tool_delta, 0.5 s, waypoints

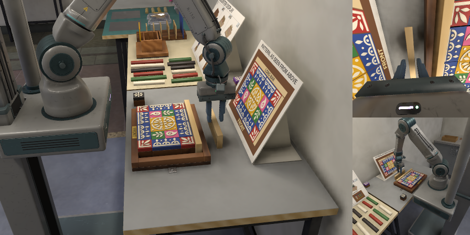R 108 578 954, 0 100 0, -99 0 -11, 28. Base. Camera 640, -1 52 86, 100 3 0

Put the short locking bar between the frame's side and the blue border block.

R500501508500500500500 B500500500
